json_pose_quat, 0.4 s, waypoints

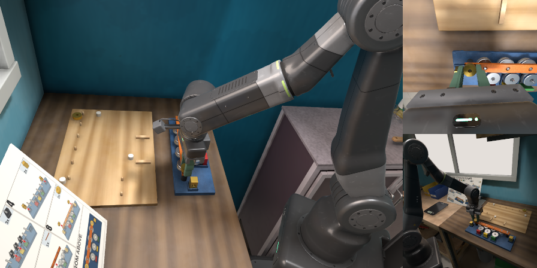R 482 24 920, 0 0 -100, 58 -81 0, 28. Base. Camera 335 555 1509, 18 -75 -64, -92 -36 17
{"arm": {"position": [0.482, 0.024, 0.920], "rotation": [0.001, -0.952, -0.306, 0.001], "gripper": 0.028}, "base": [0.000, 0.000, 0.000]}

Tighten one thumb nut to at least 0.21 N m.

{"arm": {"position": [0.483, 0.024, 0.920], "rotation": [0.001, -0.933, -0.361, 0.001], "gripper": 0.038}}
